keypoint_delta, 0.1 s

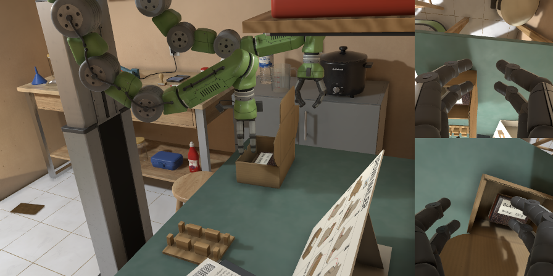R 80 520 1108, 1 100 3, 10 -3 99, 83, tips 19 -54 147, 18 45 147, -18 45 147, -18 -45 147. L 334 497 1352, -8 98 -16, 91 0 -41, 32, tips 18 24 147, 18 -24 146, -18 -24 147, -18 24 147. Base. Camera 672, -4 41 91, 100 9 0

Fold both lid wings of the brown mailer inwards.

R492498476519499520489499485t500509500i500488500m500488500r500512500 L500500500496500502504500498t500500500i500500501m500500501r500500501 B500500500
